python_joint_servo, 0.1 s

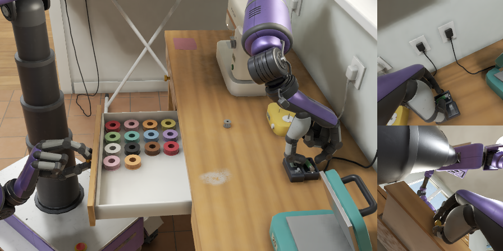R joints 18 24 -114 64 -130 -103 138, 287 -52 29, 73 68 3, -14 11 98, 16, tips 26 59 217, 42 100 219, 12 101 219, -17 75 98, -38 74 89. L joints 78 30 -104 82 40 -73 123, 912 291 145, 14 -14 -98, -65 -76 1, 12, tips 28 -55 195, 30 -109 198, 11 -78 117, -18 -75 103, -38 -70 93. Torso joints 543. Camera 1220 -735 996, -48 65 -59, 78 62 4
right.servo_j([0.320, 0.417, -1.997, 1.117, -2.261, -1.798, 2.403])
right.gripper.move(0.016)
right.move_thumb(0.026, 0.059, 0.217)
right.move_index(0.042, 0.100, 0.219)
right.move_middle(0.012, 0.101, 0.219)
right.move_ring(-0.017, 0.075, 0.098)
right.move_little(-0.038, 0.074, 0.089)
left.servo_j([1.364, 0.515, -1.808, 1.431, 0.706, -1.272, 2.140])
left.gripper.move(0.012)
left.move_thumb(0.028, -0.055, 0.195)
left.move_index(0.030, -0.109, 0.198)
left.move_middle(0.011, -0.078, 0.117)
left.move_ring(-0.018, -0.075, 0.103)
left.move_little(-0.038, -0.070, 0.093)
torso.move(0.543)

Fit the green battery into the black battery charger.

right.servo_j([0.320, 0.417, -1.997, 1.114, -2.262, -1.799, 2.403])
right.gripper.move(0.001)
right.move_thumb(0.026, 0.087, 0.207)
right.move_index(0.039, 0.086, 0.214)
right.move_middle(0.011, 0.090, 0.214)
right.move_ring(-0.018, 0.076, 0.097)
left.servo_j([1.385, 0.521, -1.811, 1.446, 0.722, -1.283, 2.135])
left.gripper.move(0.015)
left.move_thumb(0.028, -0.053, 0.195)
left.move_index(0.029, -0.111, 0.198)
left.move_middle(0.011, -0.079, 0.125)
left.move_ring(-0.017, -0.071, 0.110)
left.move_little(-0.037, -0.069, 0.101)
torso.move(0.544)
